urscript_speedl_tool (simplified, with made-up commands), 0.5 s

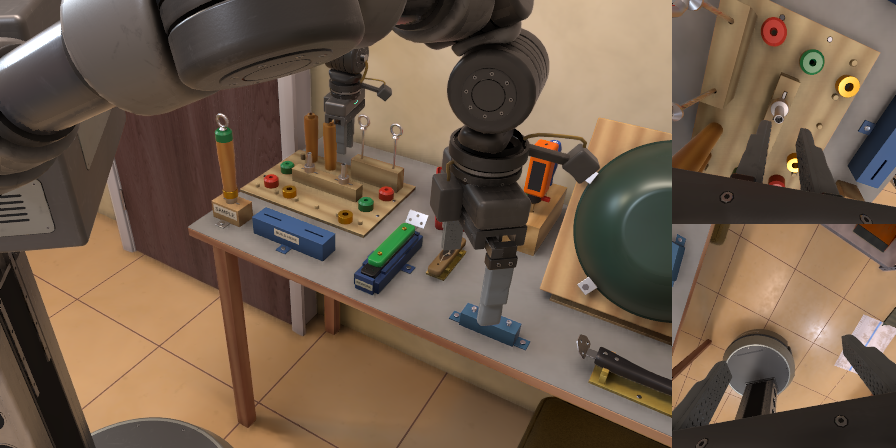R 136 401 493, 0 100 0, 14 0 -99, 110. L 19 637 1234, 0 100 0, -42 0 -91, 26. Base. Camera 771, 0 57 82, 100 0 0

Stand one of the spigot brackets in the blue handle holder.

right: speedl(in_tool([0.000, 0.000, 0.000, 0.00, 0.00, 0.00]), a=5)
right: rq_move(0)
left: speedl(in_tool([-0.007, -0.006, 0.049, 0.00, 0.00, 0.25]), a=5)
left: rq_move(194)
set_base([0.000, 0.000, 0.000])
